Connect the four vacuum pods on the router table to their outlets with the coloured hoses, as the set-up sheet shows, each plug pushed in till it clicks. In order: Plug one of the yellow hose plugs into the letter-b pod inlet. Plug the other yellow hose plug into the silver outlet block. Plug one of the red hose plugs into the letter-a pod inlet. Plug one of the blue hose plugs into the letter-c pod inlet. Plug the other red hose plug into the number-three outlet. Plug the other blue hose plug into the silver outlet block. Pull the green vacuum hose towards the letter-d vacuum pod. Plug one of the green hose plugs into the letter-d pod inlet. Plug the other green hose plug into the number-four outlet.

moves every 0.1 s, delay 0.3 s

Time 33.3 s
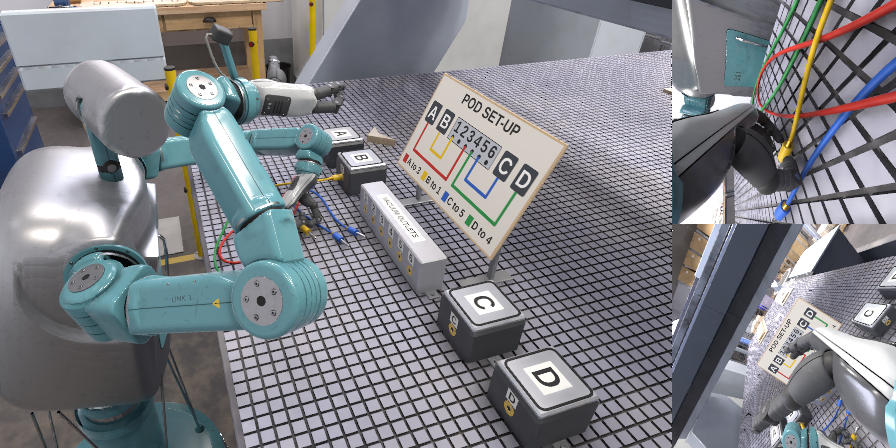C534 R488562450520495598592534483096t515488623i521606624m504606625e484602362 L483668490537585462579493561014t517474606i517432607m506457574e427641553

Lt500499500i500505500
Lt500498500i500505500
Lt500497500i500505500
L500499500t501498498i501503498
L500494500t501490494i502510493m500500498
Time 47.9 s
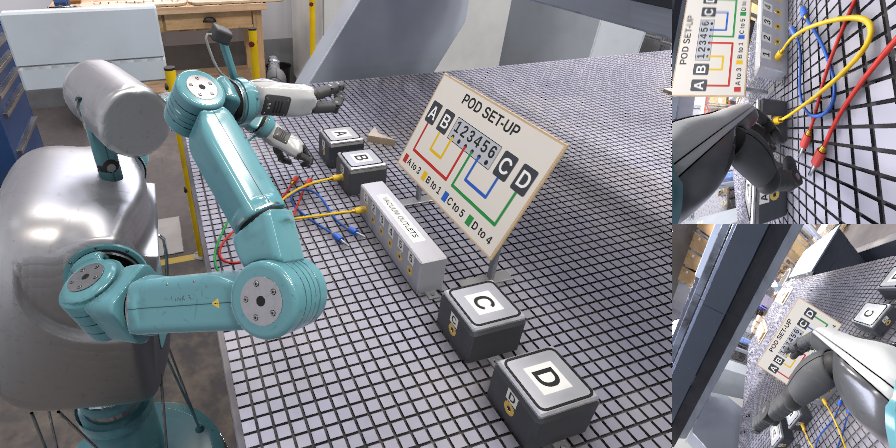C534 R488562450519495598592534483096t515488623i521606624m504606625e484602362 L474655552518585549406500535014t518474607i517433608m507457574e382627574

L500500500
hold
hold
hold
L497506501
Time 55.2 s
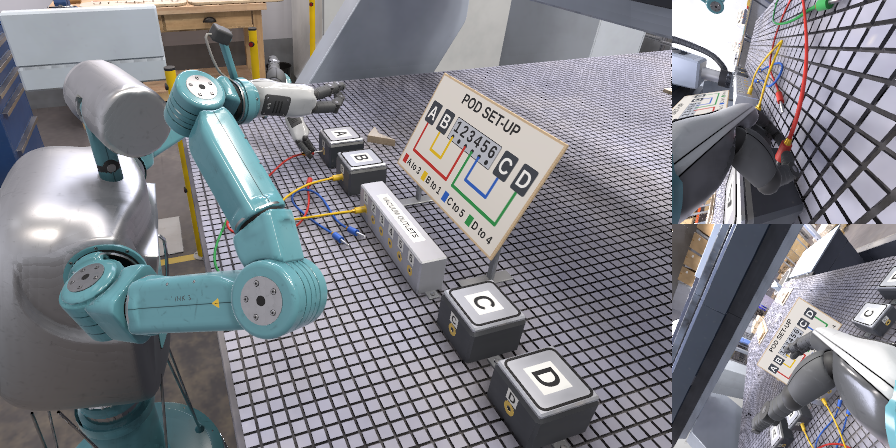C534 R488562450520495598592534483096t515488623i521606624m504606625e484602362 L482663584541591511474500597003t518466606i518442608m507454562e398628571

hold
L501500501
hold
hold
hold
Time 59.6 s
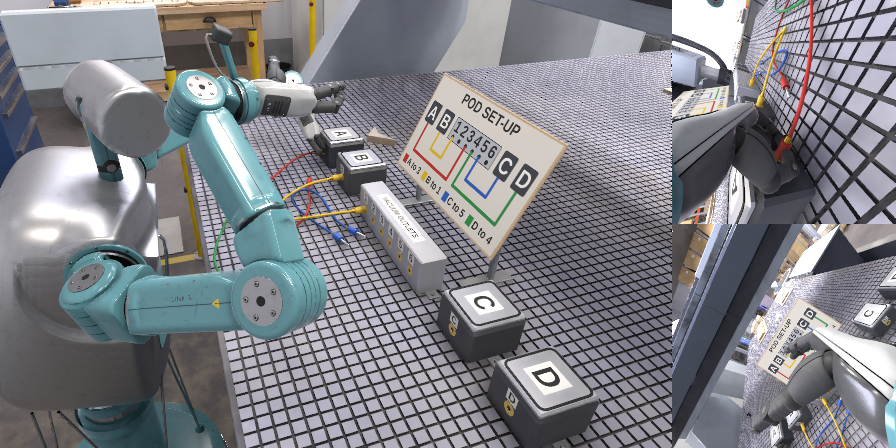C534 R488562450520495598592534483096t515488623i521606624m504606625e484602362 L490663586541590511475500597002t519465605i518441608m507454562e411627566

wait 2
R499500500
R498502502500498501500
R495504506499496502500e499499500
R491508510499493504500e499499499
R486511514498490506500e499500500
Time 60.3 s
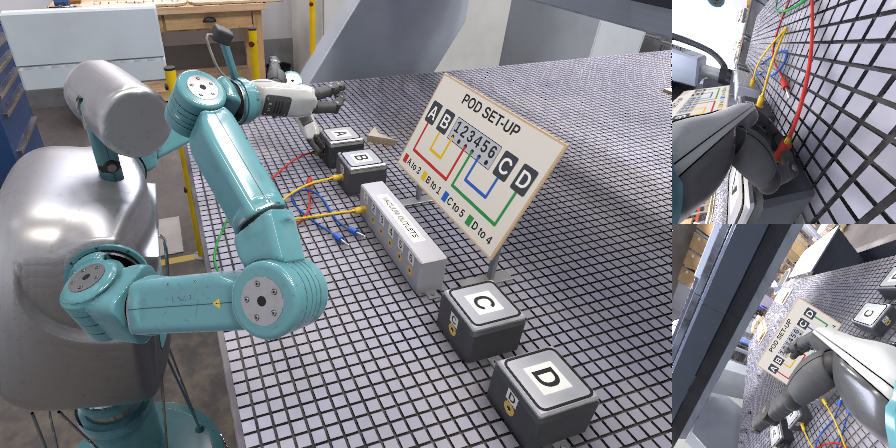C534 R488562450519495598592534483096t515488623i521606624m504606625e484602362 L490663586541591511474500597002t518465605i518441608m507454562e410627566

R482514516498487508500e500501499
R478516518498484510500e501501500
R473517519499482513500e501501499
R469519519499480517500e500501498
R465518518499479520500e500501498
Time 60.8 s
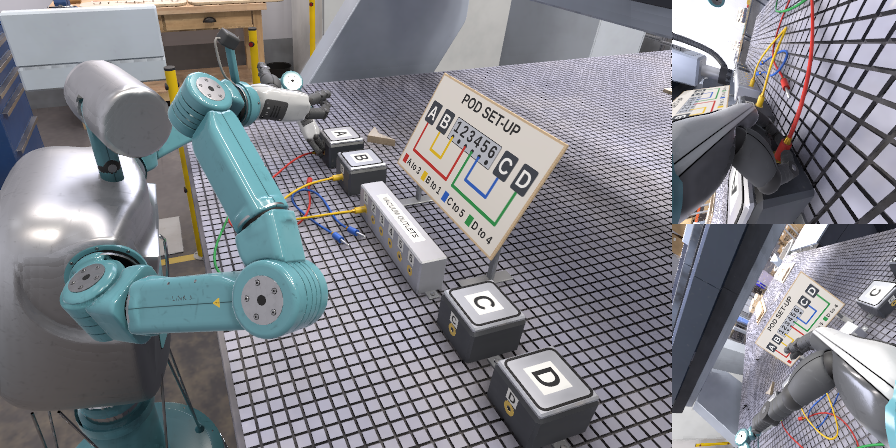C534 R481568457503499600590544498096t515488623i521606624m504606625e484602362 L490663586541591511474500597002t518465606i518441608m507454562e410627566

R461515516500478523500e500501498
R458510513502477527500e500501498 Lt503481488
R458505509503478532500e500502497
R461498506503479536500e501503497
R465489503504481539500e501503497
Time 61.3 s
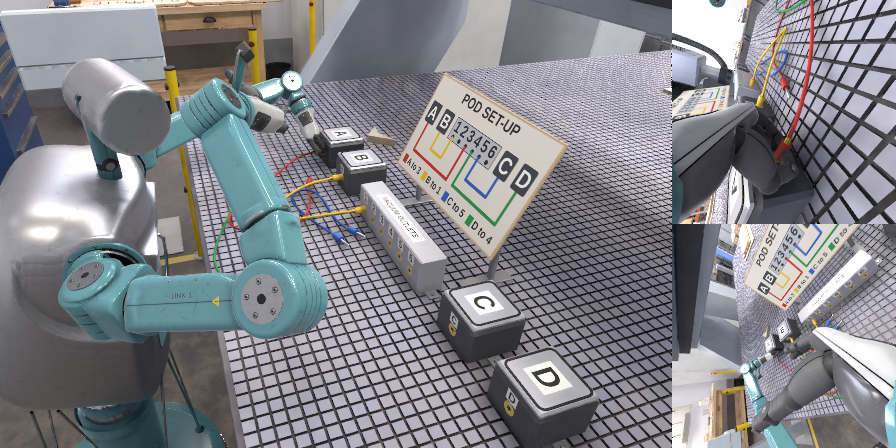C534 R462576466468493594565571527096t515488623i521606624m504606625e484603361 L490663586541591511474500597002t518465606i518441608m507454562e410626566

R474481502505484543500e501504497
R486475501506487547500e500503497
R499471502506491549500e500503497
R514470504505495551500e501504498
R529473506504499553500e501504498
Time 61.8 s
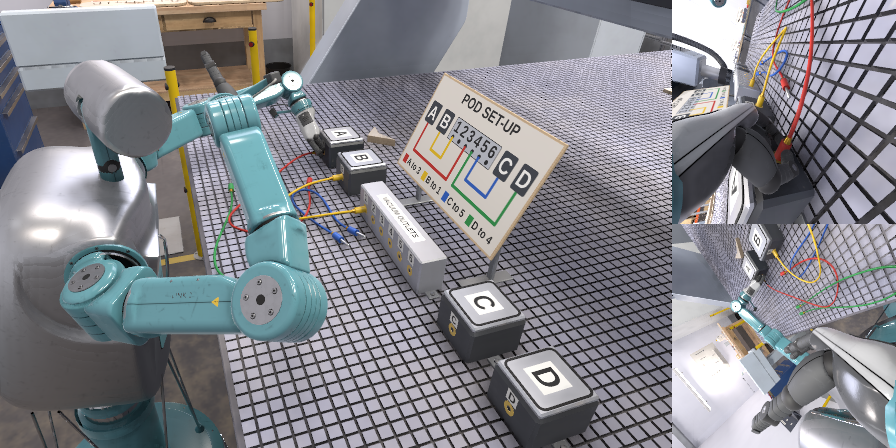C534 R444570468456456579493589545096t515488623i521606624m504606625e484604360 L490663586541591511474500597002t519465605i518441608m507454562e410627566

R543480508502504554500e500503497
R556490509500508554500
R564503509499511553500
R570519508497515553500e500503498
R571533505495517551500e500504496
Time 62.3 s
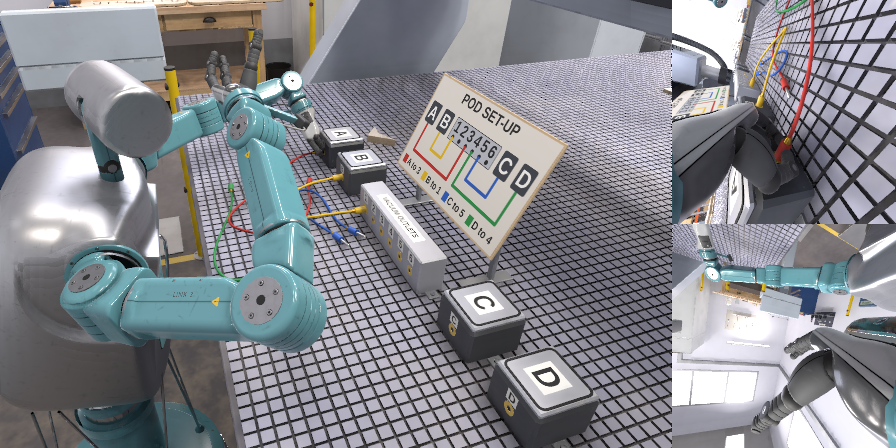C534 R460556471512432573425542552096t515488623i521606624m504606625e484605358 L490663586541591511474500597002t519465605i518441608m507454562e410627566

R567547501492519548500e500504496
R560556495490520546500e499501498
R552565491487520543500e499500498
R542569486486519540500e499501496
R530570481485519537500e499500497
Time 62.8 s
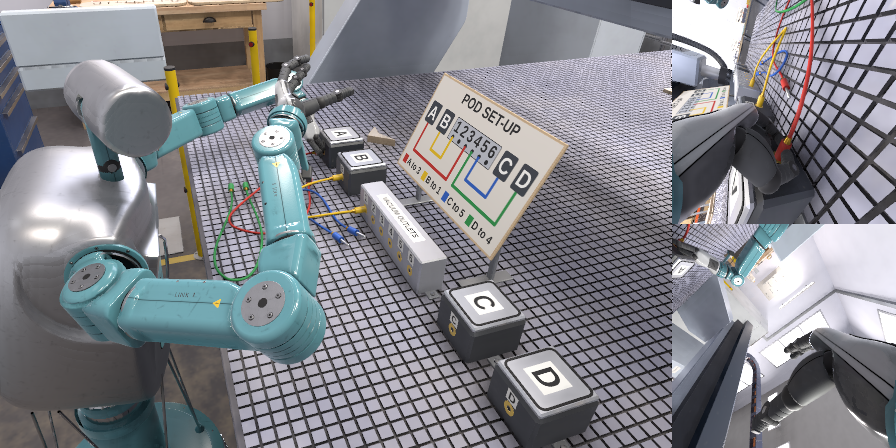C534 R499574473577481561436477573096t515488623i521606624m504606625e484607357 L490663586541591511474500597002t519465605i518441608m507454562e410627566

R519569478485518534500e500502498
R510564476485516531500e500502499
R504558475485514528500e499499499
R499549474485513524500e499498498
R495541476487511520500
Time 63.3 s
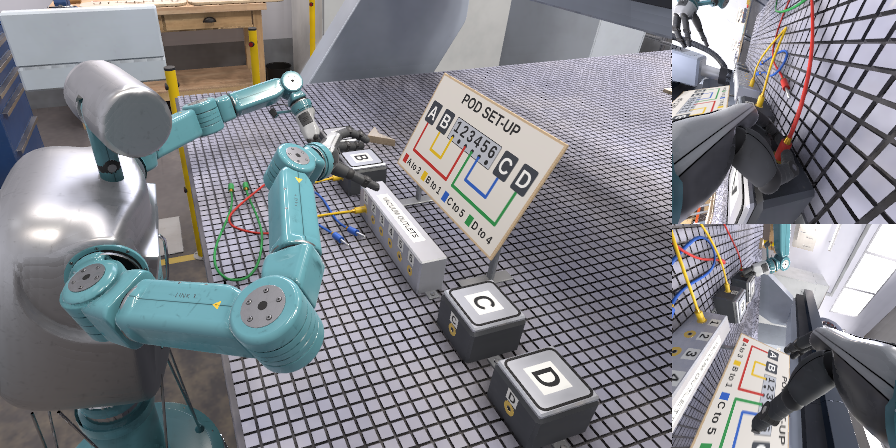C534 R516613462582550528486470594096t515488623i521606624m504606625e484608355 L490663586541591511474500597002t519465605i518441608m507454562e410627566

R493534479489509517500
R493526483490507514500
R493519487492505510500
R495511492495503506500
R497505495498501503500
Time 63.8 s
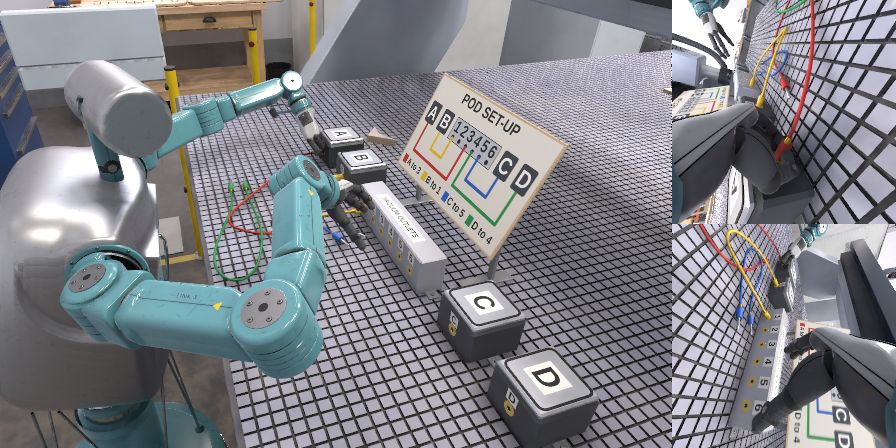C534 R514637449559581498513492599096t515488623i521606624m504606625e483609354 L490663586541591511474500597002t519465605i518441608m507454562e410627566

hold
R500500500
hold
hold
hold
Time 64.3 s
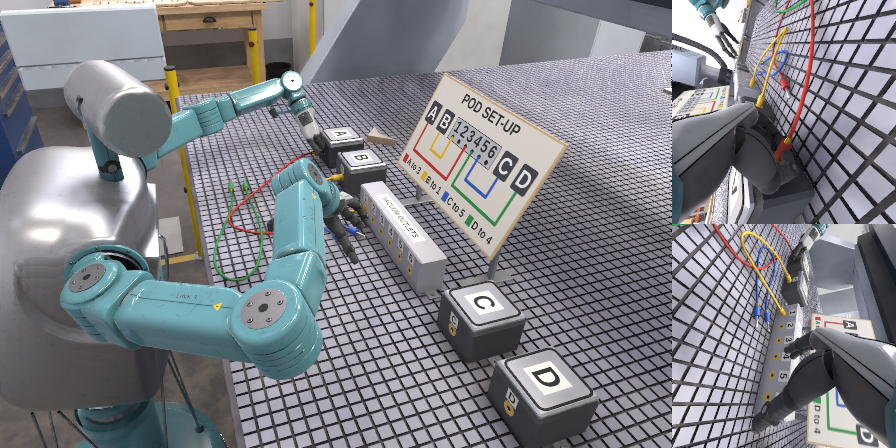C534 R512641445552585491517500599096t515488623i521606624m504606625e483609354 L490663586541591511474500597002t519465605i518441608m507454562e410627566

Ri499500500m500495500
Ri497500500m500471496
Ri496500500m501447477
Ri495500500m502448460
Rm501470456
hold
Rm501499489
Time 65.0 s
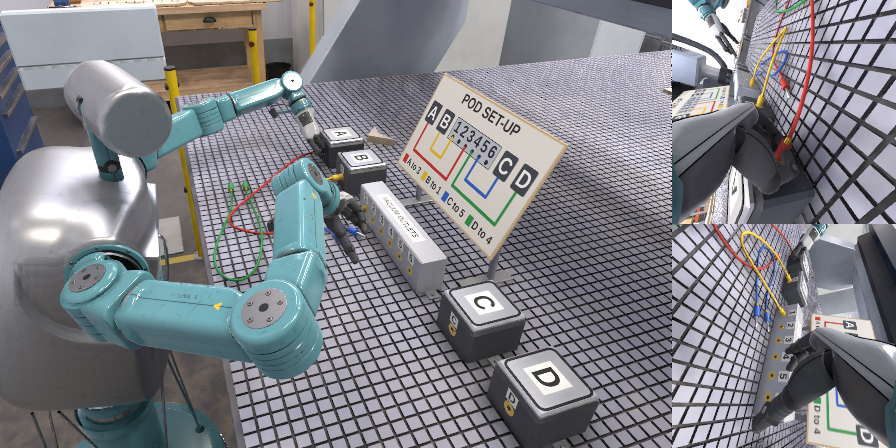C534 R512641445552585491517500599081t515488623i518605624m505562611e483609354 L490663586541591511474500597002t519465605i518441608m507454562e410627566

Rm500500497
hold
R499500502500501500500t500503501i500492502 Lt502485492i503516491
R497501513500507500500t500508502i500486502 Lt501495497i501506497
R494504526500513500500t500511501i500484497 L499499500t500501500i499500500
R490507539500519500500t500512500i500488493 Lt500501500i499499500
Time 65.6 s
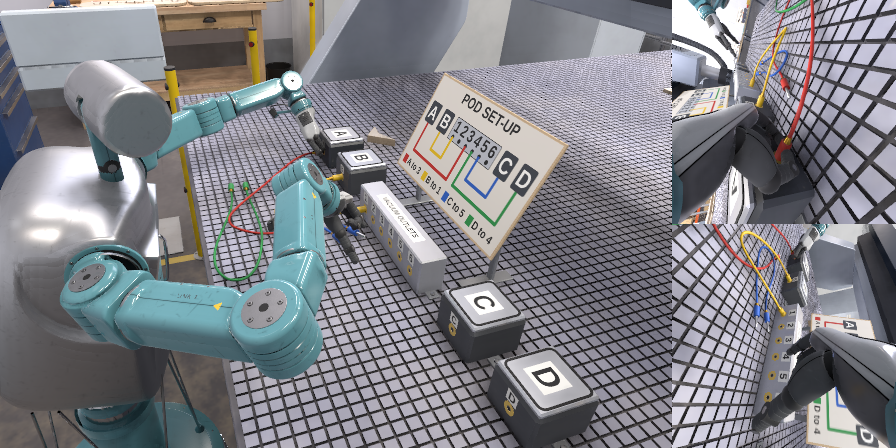C534 R512641446552585491517500599072t515488623i515605624m506544575e483609354 L490663586541591511474500597002t519465605i518441608m507454562e410627566

R489509547500523500500t500509498i500490486e509487570 L499499500t500502500i500499499
R488512551500525500500t500509493i501489486e502487578 L499499500t500502500i500499499
R488515550500526500500t500512485i501490490 L499498500t499506500i499494499m500501502
R489521548500526500500t500511485i501490496 L498493500t498507500i499492499m500502506
R490526544500524500500t501510489i501494499 L497487499t499504500i500494499m500502507
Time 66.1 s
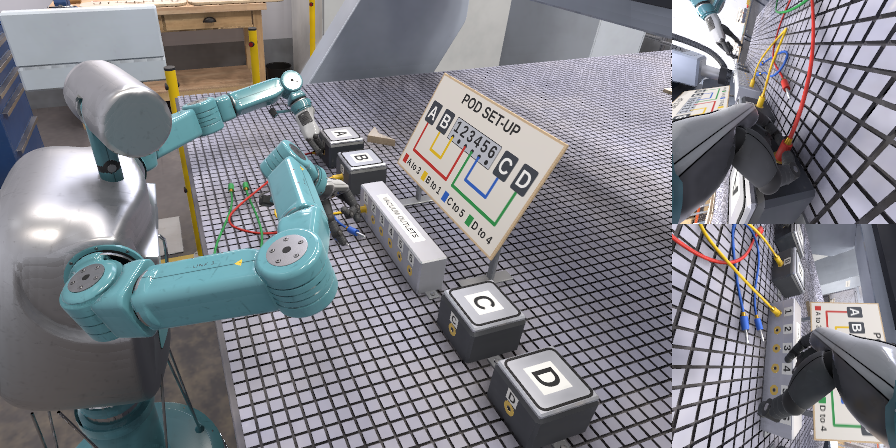C534 R508645462546585476546500589044t516504623i515581614m506544575e488605376 L490663586541591511474500597006t519467606i518438609m507454562e410627566

R493527531500520499500t501510495i501495500 L494479498i500499499m500501507
R496524516500515499500t501510498 L491472495500499500500i500501500m500500506
R498514506501508500500t500502499i501494498m500500499 L489468486500496499500
R499505501t500497500i500499500 L487470477501491499500t499500500e461495512
R500501500t500501500 L486475466501488498500e456495512
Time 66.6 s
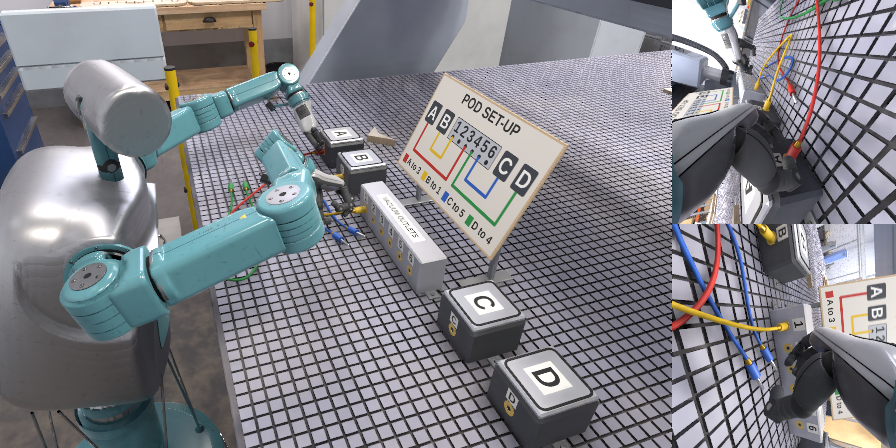C534 R503656483532585459578500562020t517521607i517569608m506544575e483608414 L488656586541591511474500597014t518474606i517432607m507457571e408625567

Rm500500501e501503500 L485480457500488498500m500500501
Ri500499500 L487484452499488498500
Rt501507498i501492497m501500498 L488487450500487498500
Rt501501500i499500500m501500500 L489489449500487498500
Ri499502501 L490491451500488498500
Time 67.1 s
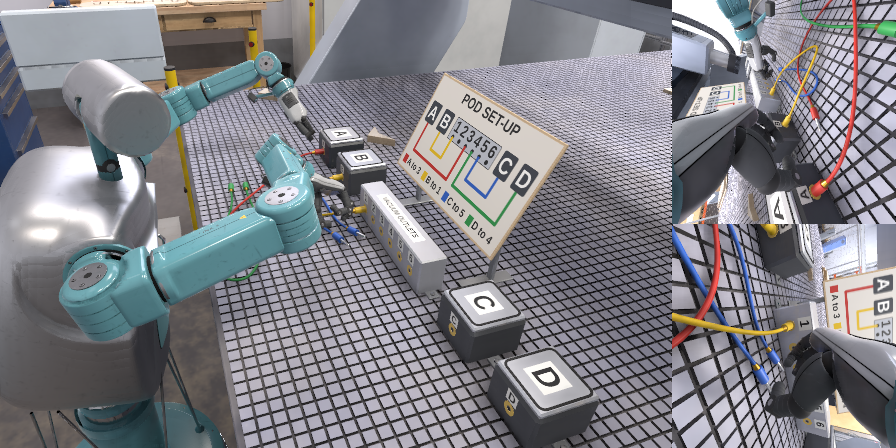C534 R503659484530586458581500559016t517525606i517567608m506544574e482610417 L480642570541589520458499591014t517473606i517432608m507457574e390622573

Ri499504501m500500501 L492494460500490499500
L494496471500493499500
Rt499500500 L497498484
L499499494499499500500
hold
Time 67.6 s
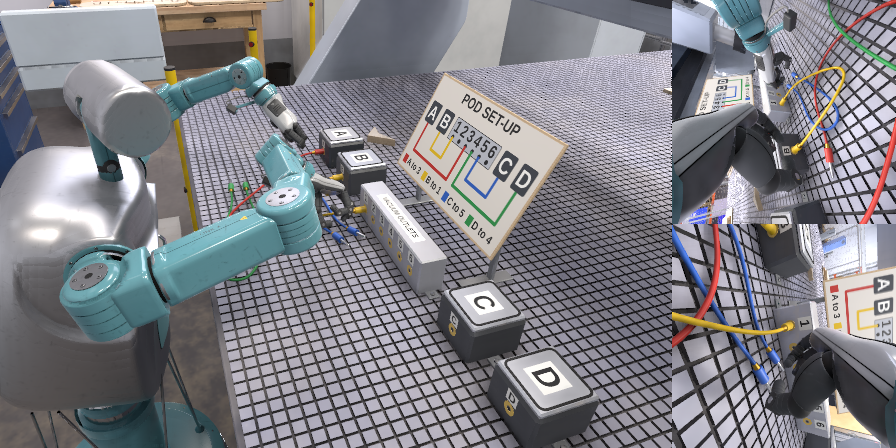C534 R503659483530586458581500559014t518526606i517567608m507544574e482611417 L475638547538588530439499579014t517473606i517432608m507457574e382621573

hold
hold
R498506498
R496512496500501499500
R497516495
R498516497499501500500e502514501
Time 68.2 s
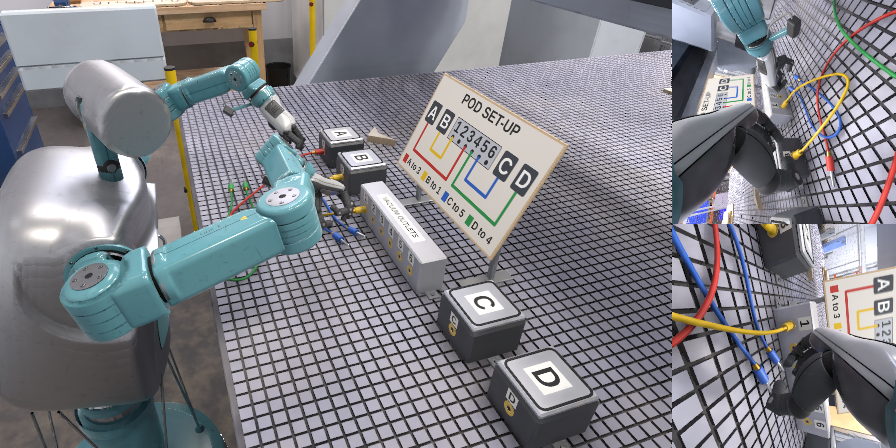C534 R503659484530586458581500559014t517527606i517567607m507544574e482611417 L474637544537588530438500578014t517473606i517432608m507457574e382621573

R499513499e502516501
R500510500e501513502
R501507501e501509501
R501506501
R501506501
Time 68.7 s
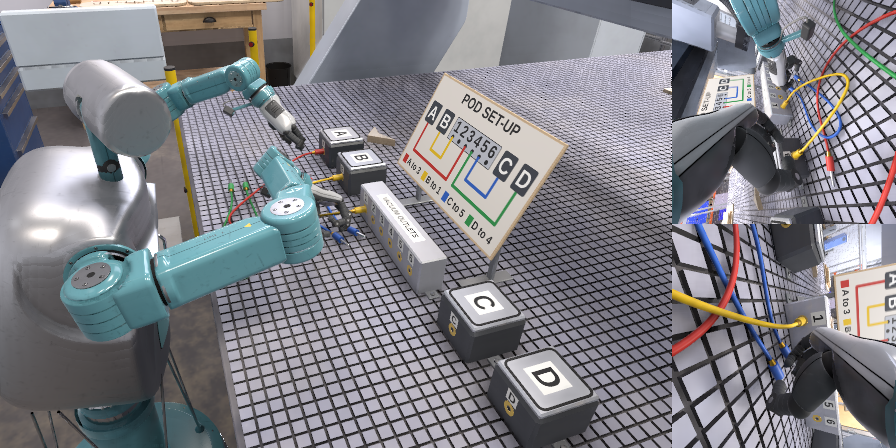C534 R502666482530585457582500558014t517527606i517567607m507544574e483616417 L475637544537588530438500578014t517473606i517432608m507457574e382621573

R501505500
R500503500
hold
hold
hold
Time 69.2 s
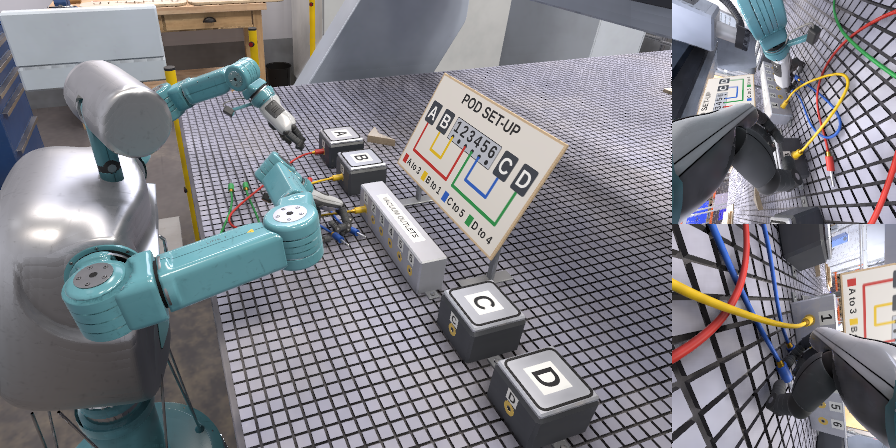C534 R502669482530585457582500558014t517527606i517567607m507544574e484619417 L474637544537588530438500578014t517473606i517432608m507457574e382621573

R500501500t500501500i500499500
Rt501505500i501495500
R501501501
R501500501i500495500
Rt500502500i500495500
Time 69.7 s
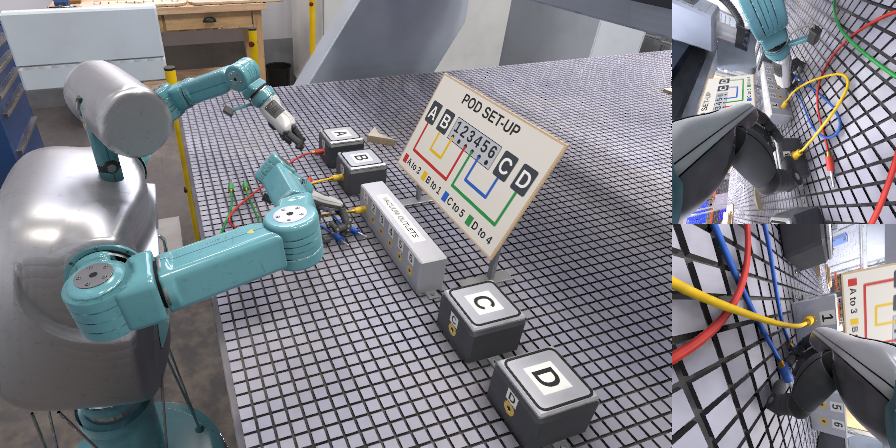C534 R502669482530585457582500558014t517527606i517567607m507544574e483620417 L474637544537588530438500578014t517473606i517432608m507457574e382621573

R501500500i501495500
Ri500501500
R501499500t500505497i501494497m500500499
R501495500t502514492i503487492m500500497
R501491499t502519489i504481488
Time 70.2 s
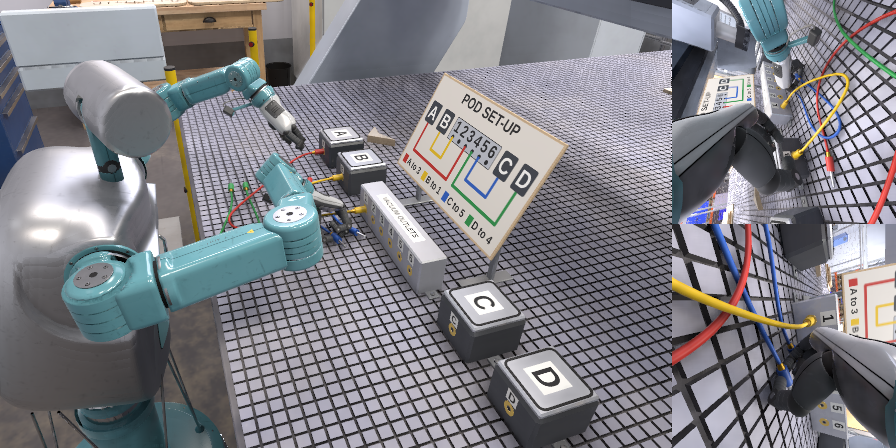C534 R502669483530585457581500558005t518532607i518560608m507544574e483620418 L474637544537588530438500578014t517473606i517432608m507457574e382621573

R501490494m500500497
R501490488t503516493i500484491m500500497
R502492481t503511495i501487493m500500497
R502494477t503507497i502490495m500500497
R501497484t502507497m500500497
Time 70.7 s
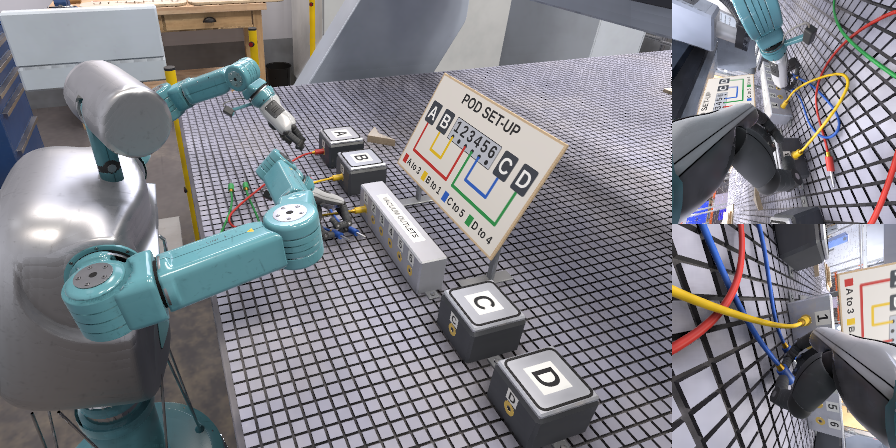C534 R503667482530585457582500558002t517534605i520558607m507544571e484618417 L474637544537588530438500578014t517473606i517432608m507457574e382621573

Rm500500497
hold
Rt501508496m500500497
L500500500
hold
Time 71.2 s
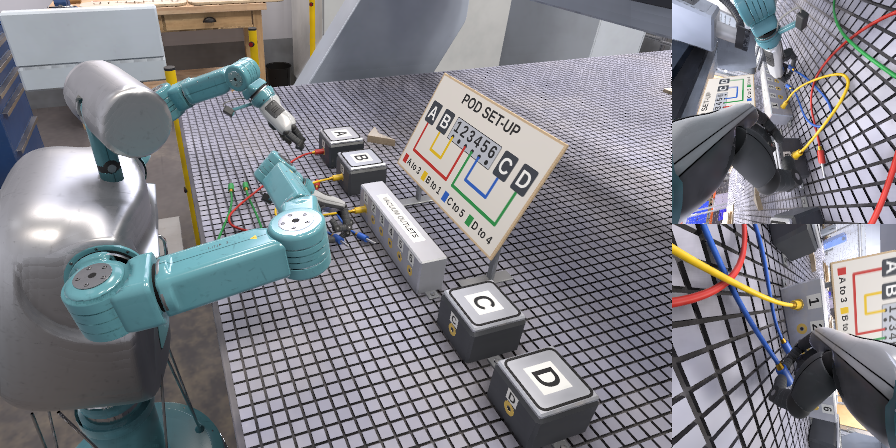C534 R503664474531585457581500558002t519534606i519559608m507544566e487617409 L475637544537588530438500578014t517473606i517432608m507457574e382621573

R500500494500499500500m500501499
R499499483500497500500e505496482
R498499471500495500500e509495467
R497499462500492500500e510496456
R497499456500491500500t501509496i502489494e509498448
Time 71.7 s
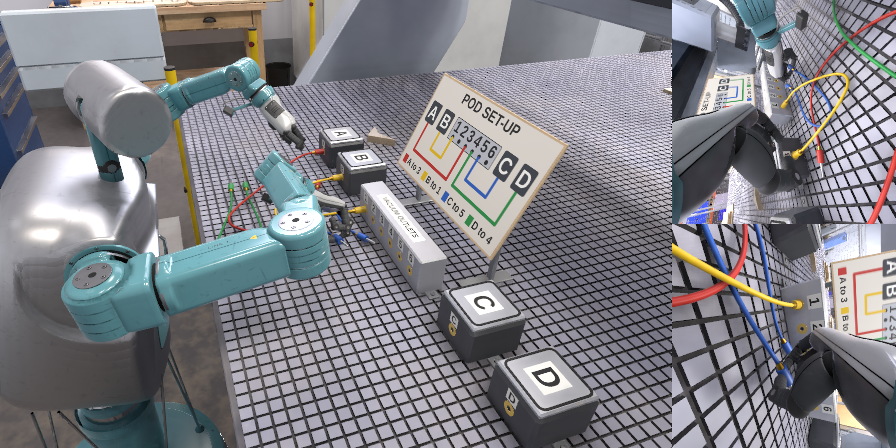C534 R503664473531585457581500558003t519534606i519559608m507544563e487617408 L474637544537588530438500578014t517473606i517432608m507457574e382621573

R498498454500490500500t501512494i502487492e505498445
R498498455500490500500t501514493i502485491e501498443
R499498455499489501500t501516491i501484489
R501497454499488501500t502518490i500482488
R502497454500487501500t502514493i500485491
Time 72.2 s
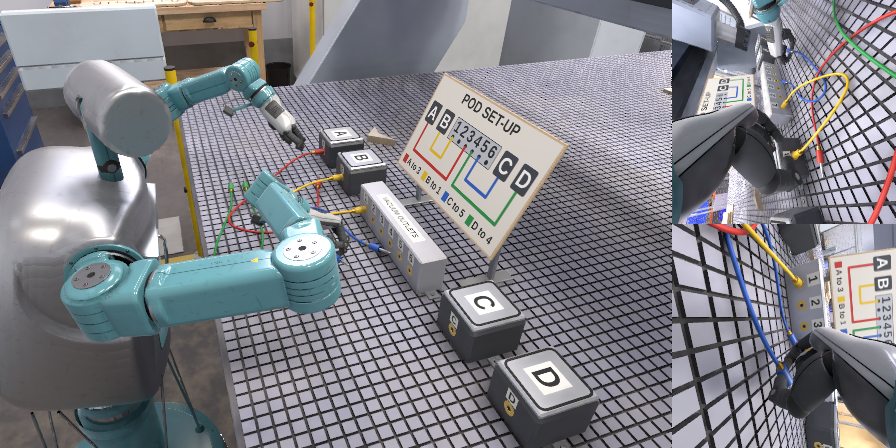C534 R502663454537585463572499569003t519534606i521558608m507545562e491615386 L475637544537588530438500578014t517473606i517432608m507457574e382621573

R503497455500486501500t502510496i501489494m500501499
R504497455499484501500t501508497i501491495
R506496455499483500500t501508496
R508496455500483500500t501509496i502489494m500500501
R510496455500483501500t501512494i503487492
